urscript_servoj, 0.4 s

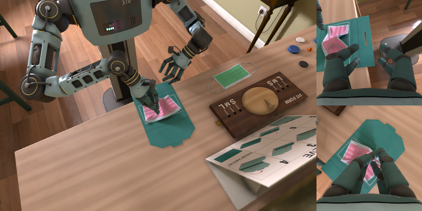R joints 58 35 -65 123 48 -78 131, 463 0 84, 45 40 -80, 62 -79 -4, 0, tips 19 16 127, 19 27 141, -19 10 140, -19 -10 140. L joints -2 39 -5 135 82 -91 30, 328 115 55, -2 -70 -71, -97 18 -15, 44, tips 19 30 131, 19 -30 131, -19 -30 131, -19 30 131. Torso joints 608. Base. Camera 823 -161 716, -47 23 -85, 43 90 0
servoj([1.0102, 0.6056, -1.1401, 2.1399, 0.8345, -1.3558, 2.2805]) # right
rq_move(255) # right
set_thumb([0.019, 0.016, 0.127]) # right
set_index([0.019, 0.027, 0.141]) # right
set_middle([-0.019, 0.010, 0.140]) # right
set_ring([-0.019, -0.010, 0.140]) # right
servoj([-0.0315, 0.6767, -0.0799, 2.3545, 1.4295, -1.5923, 0.5313]) # left
rq_move(155) # left
set_thumb([0.019, 0.030, 0.131]) # left
set_index([0.019, -0.030, 0.131]) # left
set_middle([-0.019, -0.030, 0.131]) # left
set_ring([-0.019, 0.030, 0.131]) # left
set_torso([0.608])
set_base([0.000, 0.000, 0.0000])

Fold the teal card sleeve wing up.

servoj([0.9954, 0.7485, -1.1061, 2.0870, 1.0789, -1.0869, 1.8229]) # right
set_thumb([0.019, 0.029, 0.115]) # right
set_index([0.019, 0.018, 0.141]) # right
set_middle([-0.019, 0.011, 0.140]) # right
set_ring([-0.019, -0.010, 0.139]) # right
servoj([-0.1509, 0.6693, -0.1035, 2.3864, 1.3046, -1.4752, 0.3711]) # left
rq_move(153) # left
set_thumb([0.019, 0.030, 0.132]) # left
set_middle([-0.019, -0.031, 0.132]) # left
set_ring([-0.019, 0.030, 0.132]) # left
set_base([0.000, 0.000, -0.0001])
